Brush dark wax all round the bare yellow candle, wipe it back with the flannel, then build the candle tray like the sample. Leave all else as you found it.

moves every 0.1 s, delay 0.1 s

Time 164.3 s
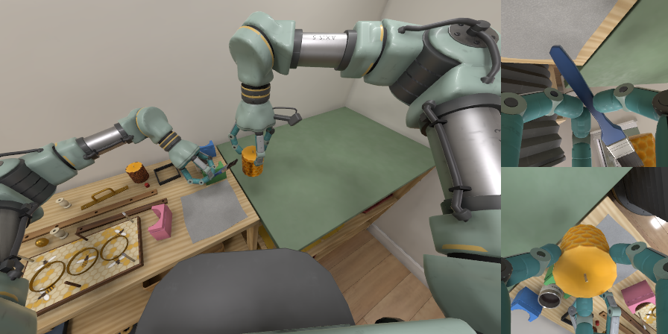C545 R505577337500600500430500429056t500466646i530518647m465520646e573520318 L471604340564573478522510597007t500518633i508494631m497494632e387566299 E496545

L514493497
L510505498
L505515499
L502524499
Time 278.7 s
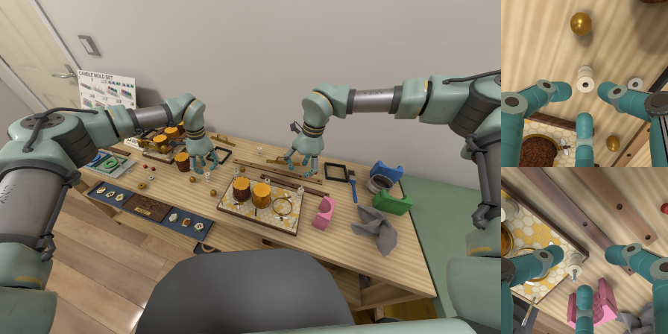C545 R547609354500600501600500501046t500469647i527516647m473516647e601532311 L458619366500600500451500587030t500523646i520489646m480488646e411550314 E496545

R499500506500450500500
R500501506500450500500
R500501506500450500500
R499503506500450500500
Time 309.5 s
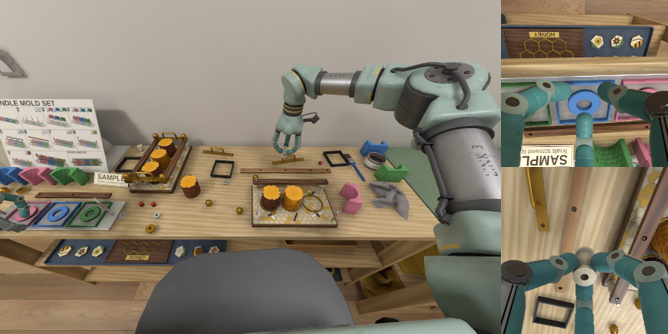C545 R536603372501600500468500405015t500484645i514508645m486508646e584532321 L337614307491599509414497450031t500523646i520488647m480488647e358556229 E496545

Ri485495493 B502509481
B500505489
B498510481
B497520463
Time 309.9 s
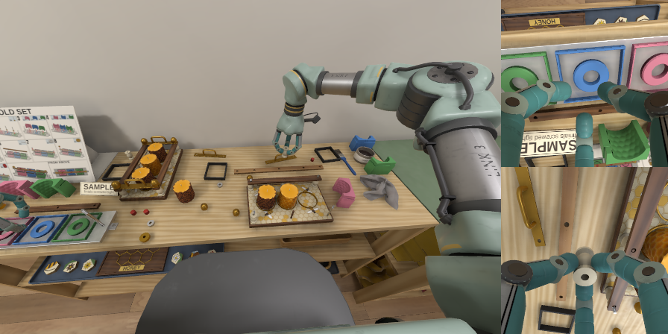C545 R536603372500600500468500405015t500485645i513509646m486508646e583532320 L337613307490599509414496449031t500523646i520488647m480488647e355556230 E496545

B497528447
L496502499 B497533439
B496534437
B496532440
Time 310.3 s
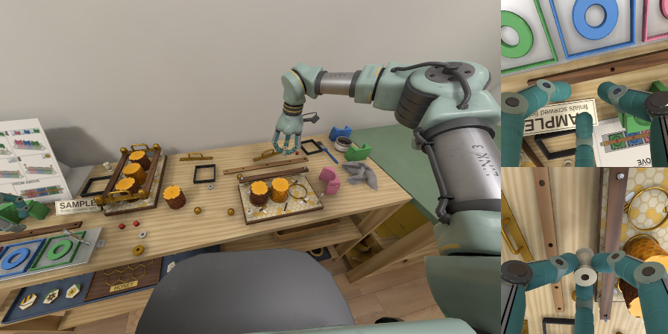C545 R535602372500600500468500405015t500485645i513509646m486508646e582532323 L336613307490599510414496450031t500523646i520488647m480488647e357556229 E496545

B497527449
B498519464
Ri485493492 B499509482
B498505489
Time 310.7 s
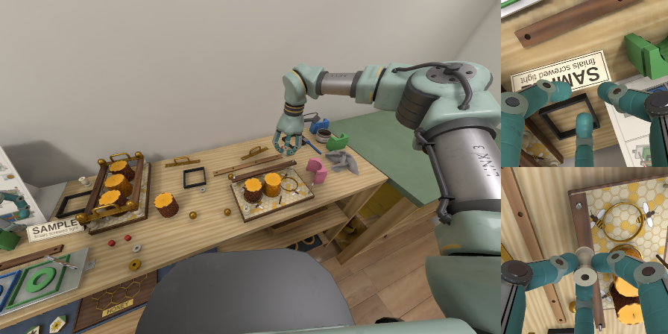C545 R536602372500600500468500405015t500485645i513509646m486508646e584533321 L337613307490599509414496450031t500523646i520488647m480488647e357556231 E496545

B495509480
B491518462
B488526448
B486531439
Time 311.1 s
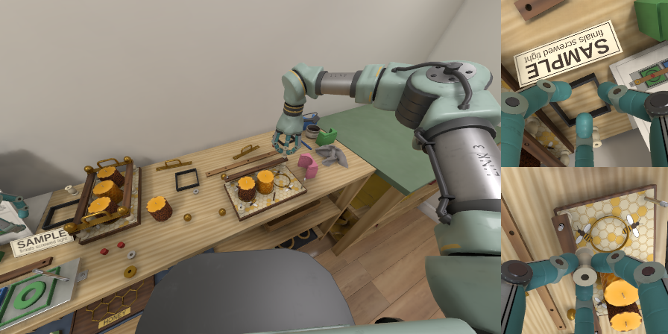C545 R535603372500600500468500405015t500485645i513508646m486508646e581532322 L336612306490599509414496450031t500523646i520488647m480488647e355556228 E496545

B486532436
B487530440
B489525450
B492517464
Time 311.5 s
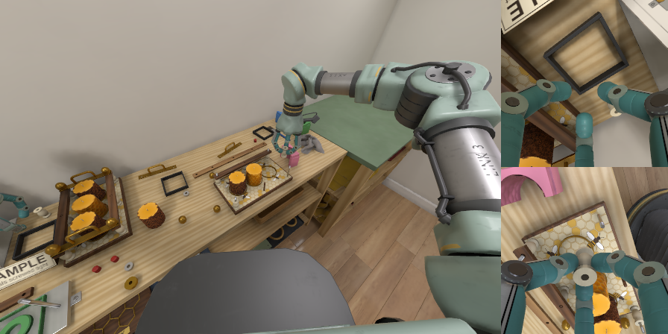C545 R536602372500600500468500405015t500485645i513508646m486508646e583532323 L337614307491599510414497449031t500523646i520488647m480488647e357556231 E496545

B496508481
hold
Rt499510495m517492490
hold
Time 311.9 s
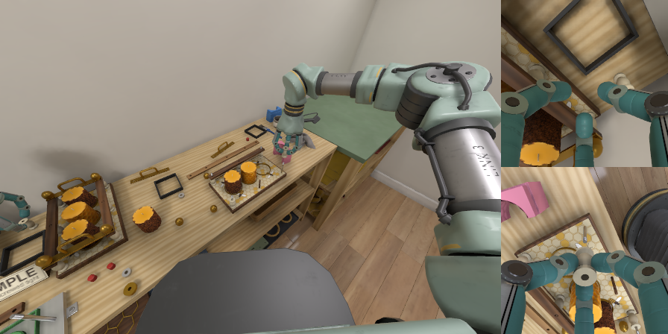C545 R536603372500600500468500405015t500485645i513508646m486508646e584533320 L337613307490599509414496450031t500523646i520488647m480488647e356556232 E496545

hold
hold
hold
hold
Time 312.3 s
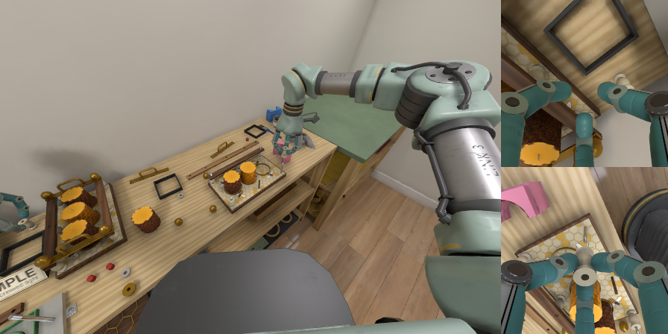C545 R536602372500600500468500405015t500485645i513508646m486508646e583532320 L336613307490599509414496450031t500523646i520488647m480488647e355556232 E496545

hold
L495498502
L487499506
L476500512
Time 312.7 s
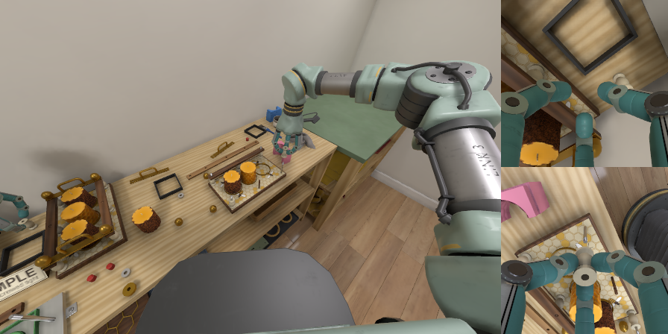C545 R536602372500600500468500405015t500485645i513508646m486508646e583532320 L335613307490599509414496449031t500523646i520488647m480488647e355556232 E496545

L467501517
L462502519
L463504519
L474508513
